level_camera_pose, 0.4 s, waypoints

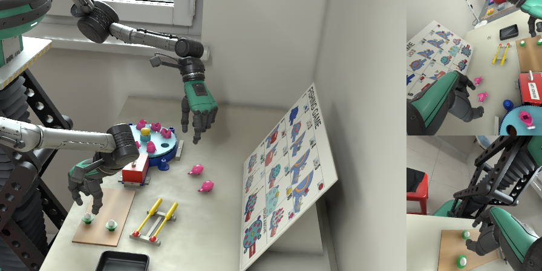R -222 714 883, 1 100 1, -81 0 58, 20, tips 15 23 124, 16 71 125, 6 43 74, -10 40 66, -21 39 60. L 2 660 1127, -12 99 -6, -47 0 88, 29, tips 15 -16 124, 15 -77 125, 6 -43 74, -10 -41 66, -22 -39 59. Base. Camera 1549, 3 51 86, 100 -5 0
R444678471501600501419500558020t500500500i500500500m500500500r500500500l500500500 L500665532488599494453500588029t500500500i500500500m500500500r500500500l500500500 B500500500

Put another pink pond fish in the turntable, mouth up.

Rl499499499 L507680526459588477451500587029r500500499l501500499
